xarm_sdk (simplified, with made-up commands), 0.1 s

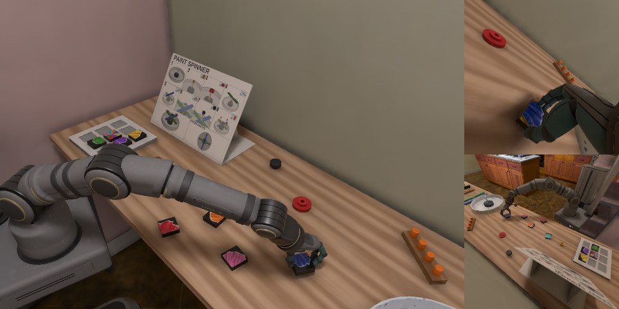R 557 -389 873, 0 0 -100, 95 -31 0, 44, tips 13 11 105, 18 67 106, 4 67 106. Base. Camera 139 -712 1556, 44 67 -60, 85 -53 2
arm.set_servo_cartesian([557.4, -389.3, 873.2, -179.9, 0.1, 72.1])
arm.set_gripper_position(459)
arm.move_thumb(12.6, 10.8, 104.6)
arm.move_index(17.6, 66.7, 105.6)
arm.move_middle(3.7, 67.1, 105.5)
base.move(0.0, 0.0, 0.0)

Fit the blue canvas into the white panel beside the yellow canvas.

arm.set_servo_cartesian([548.3, -346.6, 898.9, -180.4, 0.4, 78.7])
arm.set_gripper_position(306)
arm.move_thumb(13.6, 26.7, 102.6)
arm.move_index(17.4, 56.3, 104.4)
arm.move_middle(3.7, 60.8, 104.4)
